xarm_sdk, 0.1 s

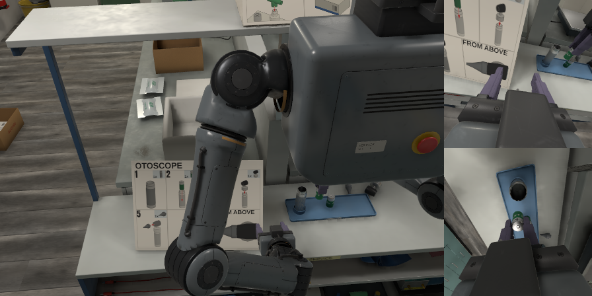R 343 -74 125, 1 0 -100, 100 -1 1, 24. L 171 133 142, 90 -1 -44, -1 -100 0, 63. Base. Camera -581 321 1077, 78 -5 -63, -8 -100 -2
right.set_servo_cartesian([342.9, -74.0, 124.8, 179.7, -0.1, 89.2])
right.set_gripper_position(219)
left.set_servo_cartesian([171.2, 132.7, 142.5, 179.7, -63.8, -0.1])
left.set_gripper_position(572)
base.move(0.0, 0.0, 0.0)

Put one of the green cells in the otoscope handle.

right.set_servo_cartesian([345.9, -62.0, 165.4, 179.9, 0.1, 89.3])
right.set_gripper_position(0)
left.set_servo_cartesian([171.2, 132.8, 142.5, 179.8, -63.8, -0.1])
